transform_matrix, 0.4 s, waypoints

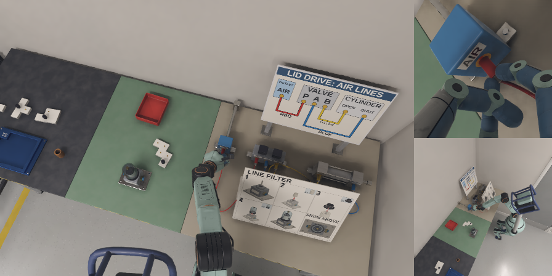R 622 148 62, 74 -14 -66, -67 -18 -72, 30, tips 0 29 101, 11 18 145, -8 17 144. Base. Camera 134 66 1408, 37 11 -92, 28 -96 0
matrix: 0.019 -0.671 0.741 0.622 -0.975 -0.178 -0.136 0.148 0.223 -0.719 -0.658 0.062; gripper: 0.030; thumb: 0.000 0.029 0.101; index: 0.011 0.018 0.145; middle: -0.008 0.017 0.144
base: 0.000 0.000 0.000

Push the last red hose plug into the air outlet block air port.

matrix: 0.019 -0.658 0.753 0.612 -0.974 -0.181 -0.134 0.145 0.224 -0.731 -0.645 0.055; gripper: 0.016; index: -0.008 0.003 0.134; middle: 0.010 0.003 0.133
base: 0.001 0.000 -0.001
